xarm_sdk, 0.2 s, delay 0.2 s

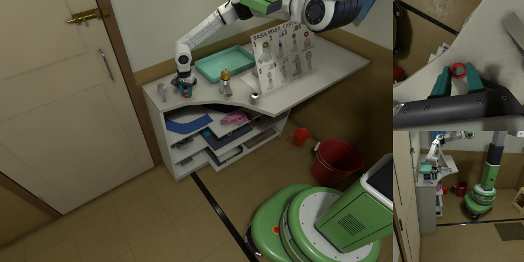R 788 222 818, 0 1 -100, 83 56 0, 33. Base. Camera 6 673 1587, 54 -35 -77, -58 -81 -4
arm.set_servo_cartesian([787.9, 222.1, 817.7, 179.8, -0.3, 124.2])
arm.set_gripper_position(302)
base.move(0.0, 0.0, 0.0)

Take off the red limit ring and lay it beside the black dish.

arm.set_servo_cartesian([788.3, 221.7, 812.5, 179.7, -0.3, 124.3])
arm.set_gripper_position(573)
base.move(0.0, -0.1, 0.0)
